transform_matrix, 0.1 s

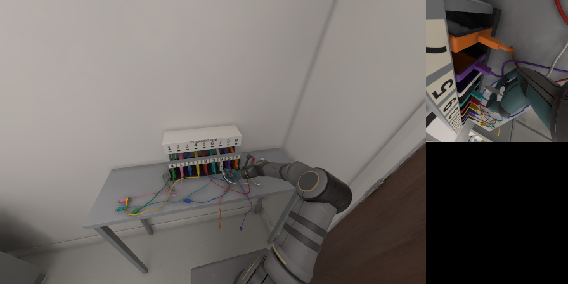R 524 -15 916, 44 90 3, -1 4 -100, 3, tips 16 27 90, 16 48 91, 6 37 53. Base. Camera 25 140 1505, 79 -17 -59, -21 -98 0
matrix: 0.898 -0.011 0.440 0.524 -0.439 0.041 0.898 -0.015 -0.028 -0.999 0.032 0.916; gripper: 0.003; thumb: 0.016 0.027 0.090; index: 0.016 0.048 0.091; middle: 0.006 0.037 0.053
base: 0.000 0.000 0.000

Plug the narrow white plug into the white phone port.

matrix: 0.902 -0.009 0.432 0.535 -0.432 -0.031 0.901 -0.015 0.006 -0.999 -0.032 0.916; gripper: 0.000; thumb: 0.017 0.035 0.086; index: 0.017 0.041 0.088
